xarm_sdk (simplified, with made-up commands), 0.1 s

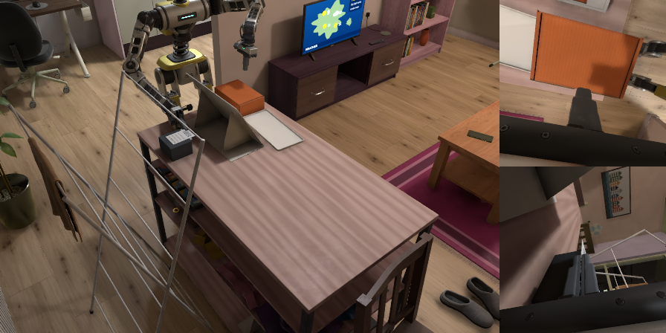R 692 -350 938, 100 -6 -5, 5 0 100, 0. L 539 91 1062, 0 -14 -99, -100 -2 0, 0. Base. Camera 2235 -1042 2058, -64 44 -63, 57 82 -1
right.set_servo_cartesian([692.2, -350.4, 937.6, 93.0, 0.0, 86.5])
right.set_gripper_position(0)
left.set_servo_cartesian([539.4, 91.3, 1062.1, -179.9, -8.1, -88.8])
left.set_gripper_position(0)
base.move(0.0, 0.0, 0.0)

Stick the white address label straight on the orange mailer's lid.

right.set_servo_cartesian([692.7, -338.6, 954.8, 92.8, 0.1, 86.5])
right.set_gripper_position(3)
left.set_servo_cartesian([539.3, 91.3, 1062.2, -179.9, -8.1, -88.8])
left.set_gripper_position(1)
